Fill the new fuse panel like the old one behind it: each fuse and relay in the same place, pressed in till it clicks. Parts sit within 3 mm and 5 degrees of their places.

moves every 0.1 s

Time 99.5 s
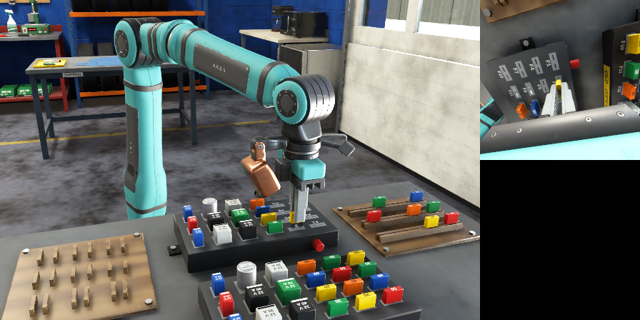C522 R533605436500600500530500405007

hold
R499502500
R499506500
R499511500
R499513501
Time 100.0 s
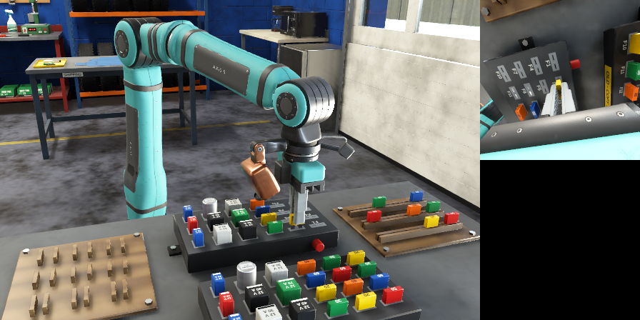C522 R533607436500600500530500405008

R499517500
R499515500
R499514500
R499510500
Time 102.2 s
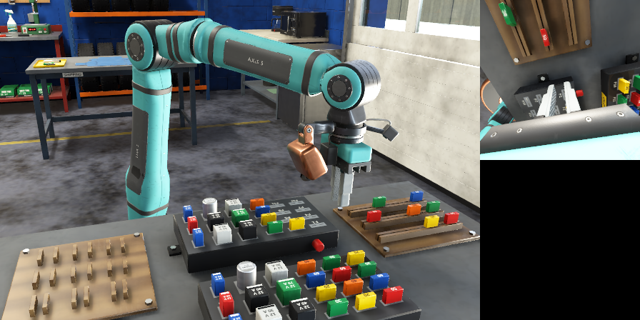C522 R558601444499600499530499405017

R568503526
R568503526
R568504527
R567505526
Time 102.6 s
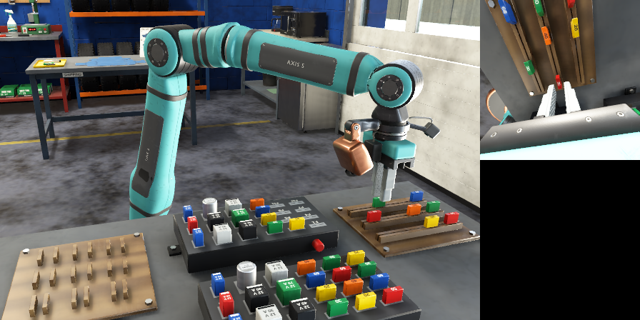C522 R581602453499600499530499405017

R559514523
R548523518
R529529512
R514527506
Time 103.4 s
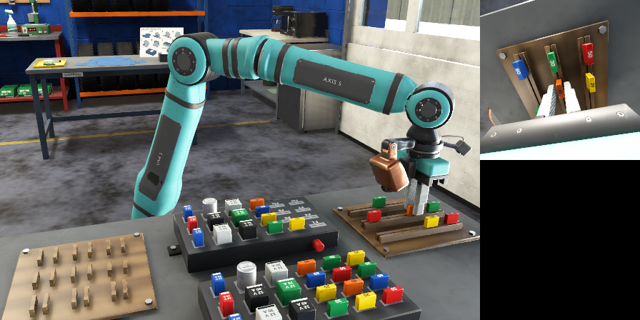C522 R600614460500600500530500405017

hold
R499498500500500500482
hold
hold
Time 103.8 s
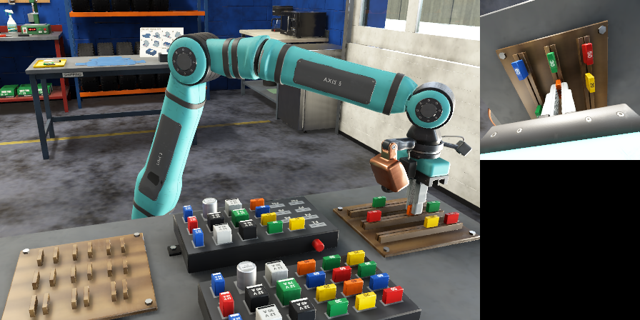C522 R600614459500600500530500405008

hold
R499496501
R499484501
R497471501
R484462497
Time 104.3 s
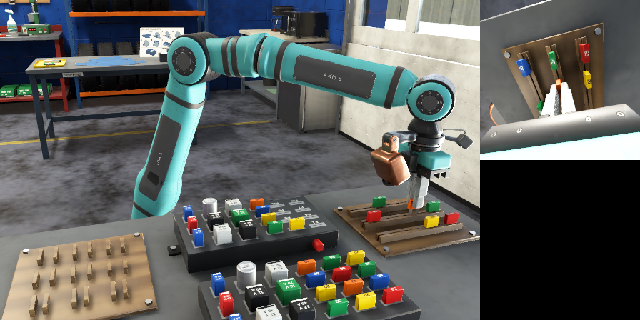C522 R599609459500600500530500405007

R468462494
R451471490
R441481488
R436489486
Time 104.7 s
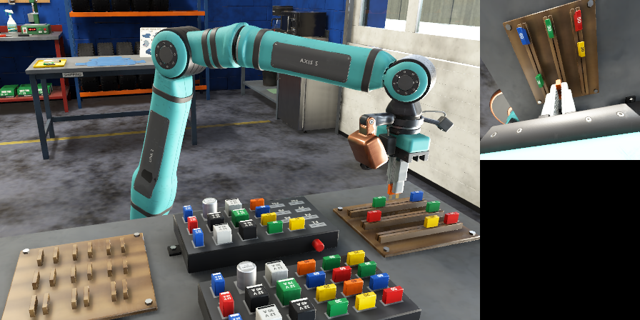C522 R584600456500600500530500405007

R435493486500500500500
R434494486
R434495486
R434494486
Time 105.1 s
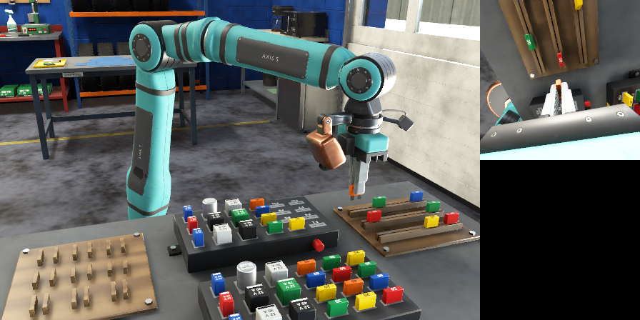C522 R562598451501600500530500405007

R434494486
R434494485
R435497486
R441505487
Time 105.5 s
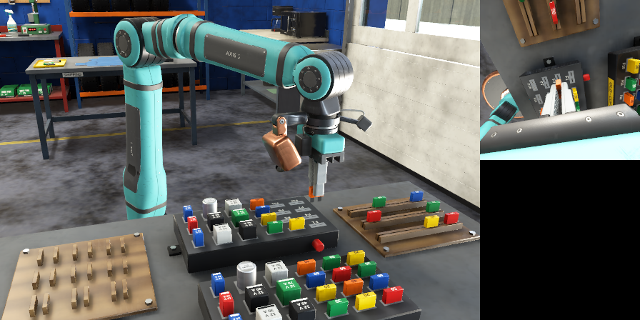C522 R541597446501600500530500405007

R450514490
R468521493
R483523497
R494517499
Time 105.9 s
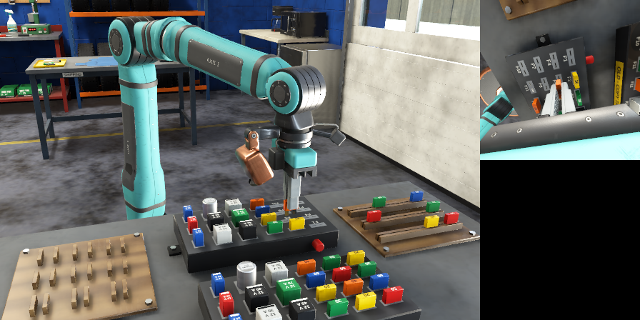C522 R531604444500600500530500405007

hold
hold
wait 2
R499502501
R499506501
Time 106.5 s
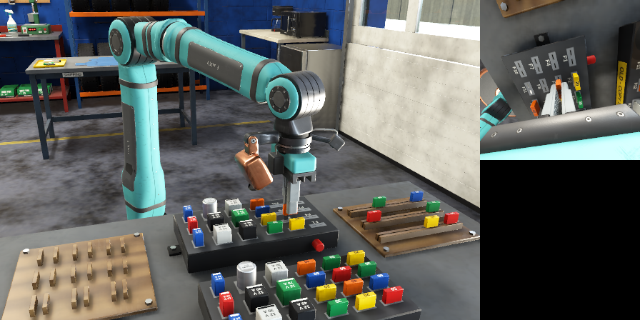C522 R530605444500600500530500405007

R499511501
R499513501
R499516500
R499515500
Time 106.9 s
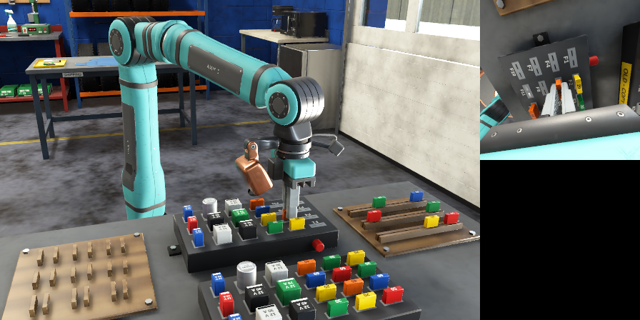C522 R530608444500600500530500405007

R499514500
R499509500
R499504500
R499498500
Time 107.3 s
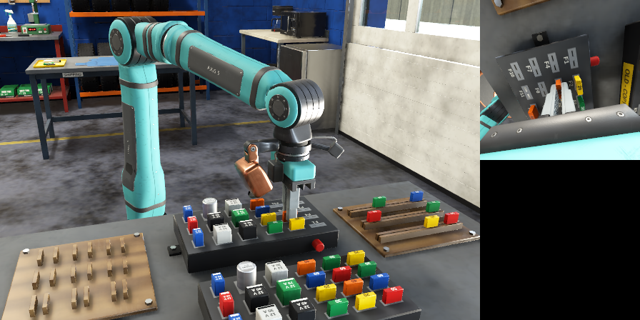C522 R530609444500600500530500405007

R499496500
hold
hold
hold
R499497500499500500510
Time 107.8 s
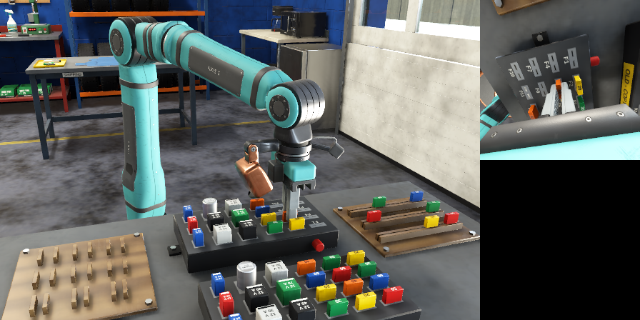C522 R530609444500600500530500405007

R499498500
R499499501
R500498501
R501486501
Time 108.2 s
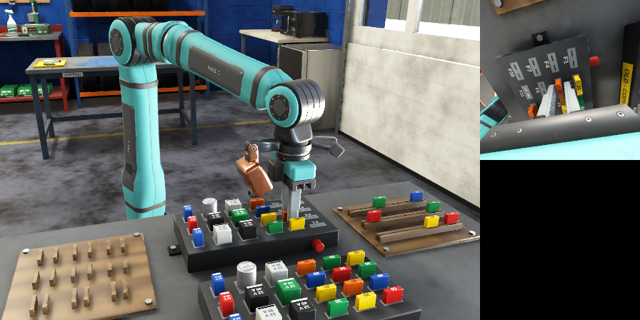C522 R530609444500600500530500405017

R505473502
R520471505
R538478508
R552490511
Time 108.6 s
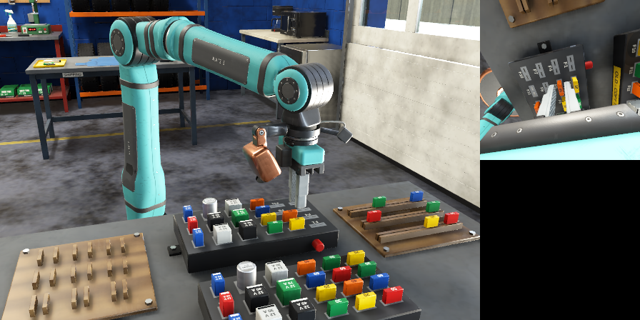C522 R536601445500600499530499405017

R558498512
R559501512
R560503512
R560505512
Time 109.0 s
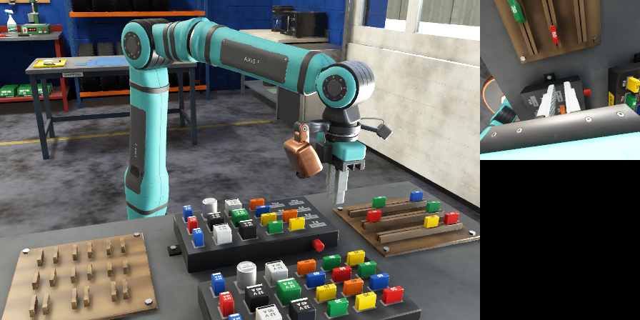C522 R553601448499600499530500405017

R557508512
R548516510
R536525508
R521529505
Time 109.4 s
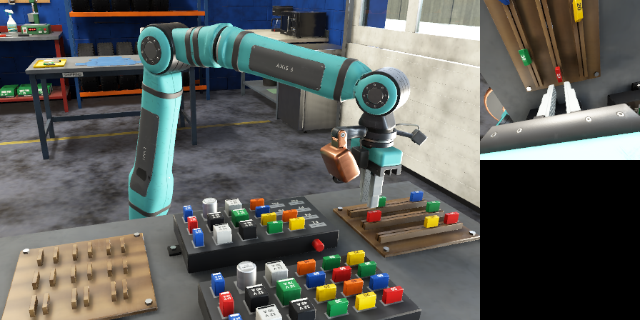C522 R573607451499600499530500405017

R509526503
R502517502
hold
hold
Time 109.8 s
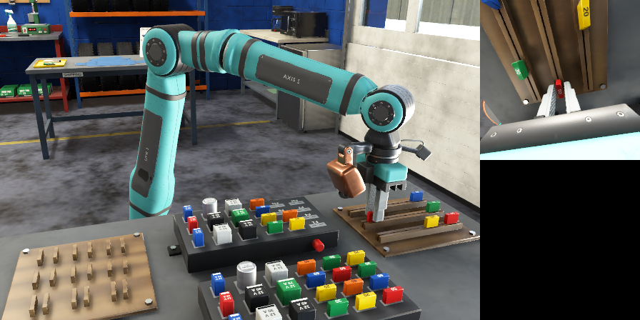C522 R576614452500600500530500405017

hold
hold
R499498500500500500482
hold
hold
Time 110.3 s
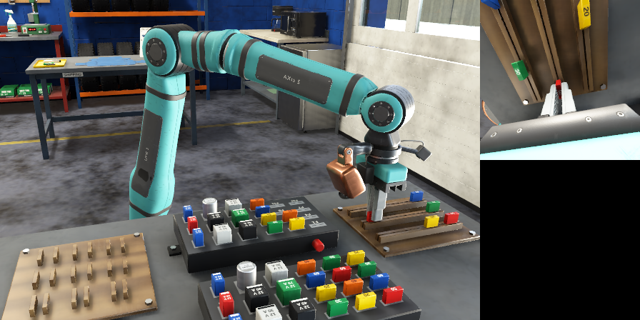C522 R576614452500600500530500405008

hold
R499491501
R499477501
R491466501
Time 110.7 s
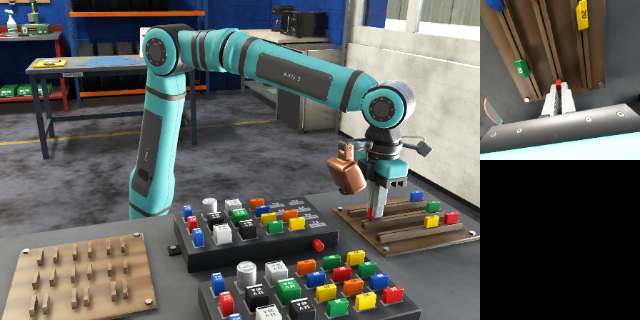C522 R576612452500600500530500405008

R476460501
R459465500
R445475500
R438484500
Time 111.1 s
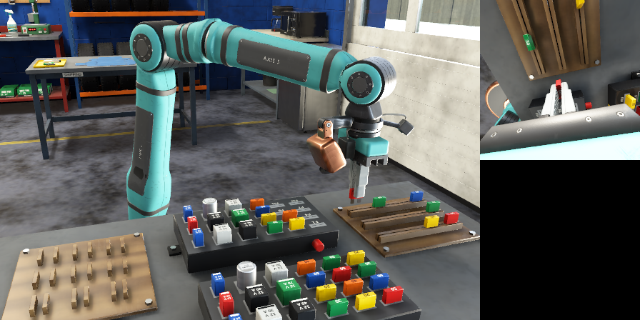C522 R563600452500600500530500405008

R435490501500500500500
R433492501
R433493501
R437498500
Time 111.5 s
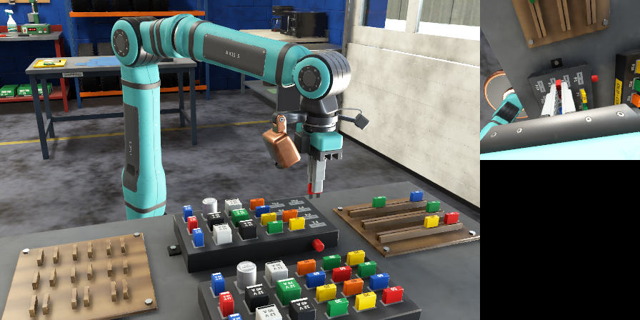C522 R541598452501600500530500405008

R444507500
R458517500
R476523501
R490520501
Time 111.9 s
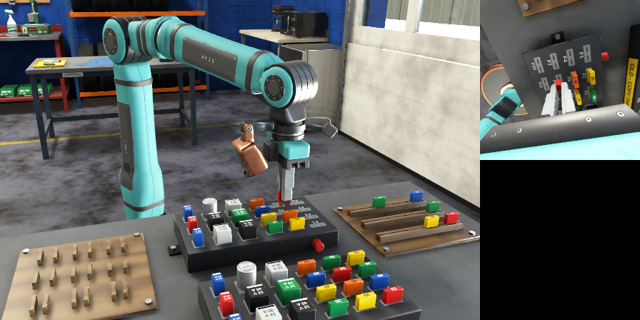C522 R528603452500600500530500405008

R497512501
hold
hold
hold
R499503501
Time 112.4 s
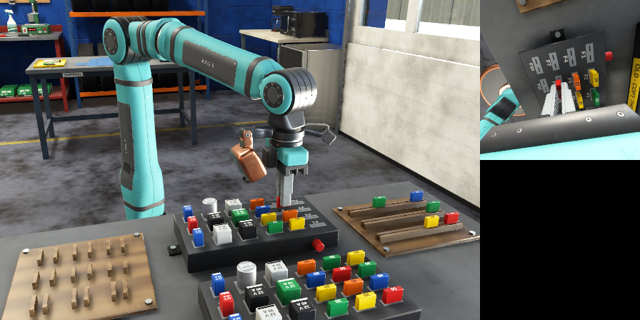C522 R528605452500600500530500405008

R499507501
R499511500
R499513500
R499514500
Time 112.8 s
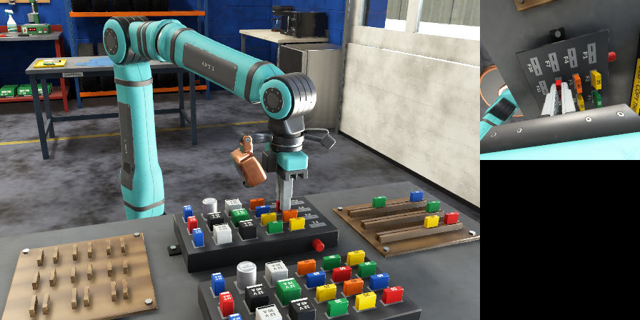C522 R528608452500600500530500405008

R499515500
hold
hold
R499504500
